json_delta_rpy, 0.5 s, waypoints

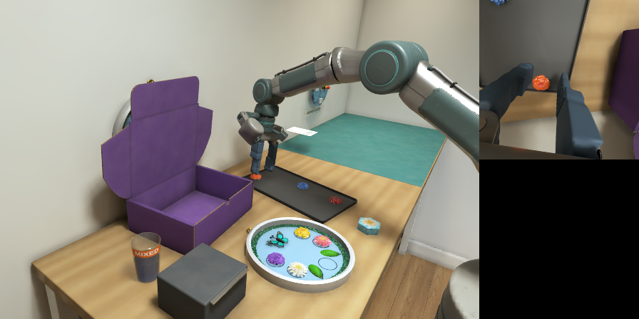R 744 -94 873, 2 12 -99, 22 97 12, 45. Base. Camera 162 686 1292, 60 -71 -37, -75 -66 5

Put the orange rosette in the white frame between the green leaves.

{"arm": {"position": {"x": 23.2, "y": -15.5, "z": -5.4}, "rotation": {"roll": 0.4, "pitch": -0.5, "yaw": 7.6}}}
